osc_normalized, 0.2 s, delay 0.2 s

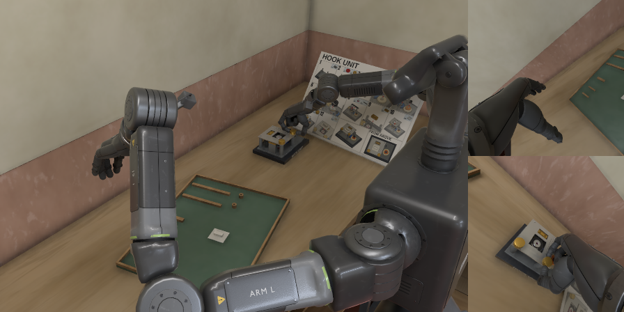R 551 -397 66, 0 -1 -100, 100 8 0, 11, tips 17 29 106, 17 65 108, 7 45 63, -10 43 56, -22 42 51. L 480 332 325, 0 0 -100, -100 0 0, 96, tips 15 12 123, 21 -106 124, 4 -106 125, -13 -107 122, -28 -104 102. Base. Camera -126 750 845, 53 -65 -55, -78 -63 -1

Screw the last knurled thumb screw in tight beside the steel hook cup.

[0.004, 0.001, 0.003, -0.008, -0.007, 0.442, 0.78, 0.000, 0.000, 0.000, -0.001, -0.006, -0.002, 0.000, 0.000, 0.000, 0.000, 0.000, 0.000, 0.000, 0.000, 0.000, 0.000, 0.000, 0.000, 0.000, 0.000, 0.000, -1.00, 0.000, 0.000, 0.000, 0.000, 0.000, 0.000, 0.000, 0.000, 0.000, 0.000, 0.000, 0.000, 0.000, 0.000, 0.000, 0.000, 0.000, 0.000]
